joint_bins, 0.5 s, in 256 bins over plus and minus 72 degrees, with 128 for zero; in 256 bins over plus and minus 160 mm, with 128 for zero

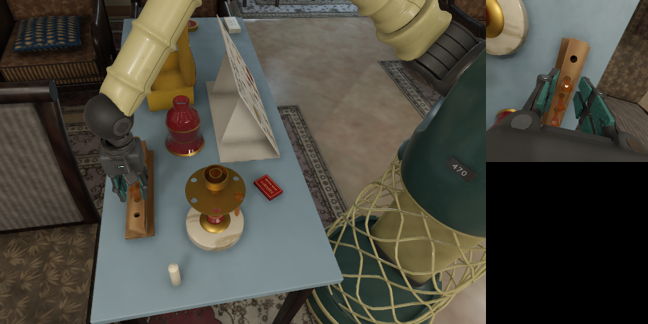R joints 131 31 12 92 -43 -47 -52, 794 -405 106, 0 0 -100, 93 -36 0, 38. Torso joints 585. Base. Camera 850 91 747, -40 -52 -76, -84 53 7

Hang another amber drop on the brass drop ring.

129 128 128 128 128 127 128 0 128 128 128 128
